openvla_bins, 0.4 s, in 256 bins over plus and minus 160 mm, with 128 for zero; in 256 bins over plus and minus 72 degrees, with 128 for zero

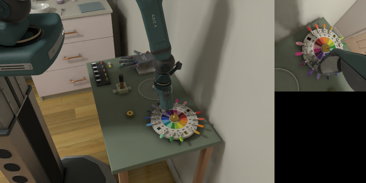R 97 55 971, -22 26 94, 32 93 -18, 0, tips 45 48 118, 20 48 122, 5 34 82. Base. Camera 1517, -2 -77 -64

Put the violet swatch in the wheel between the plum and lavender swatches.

128 130 132 128 127 127 0 128 128 128 128 128 128 128 128 128 128 128 128
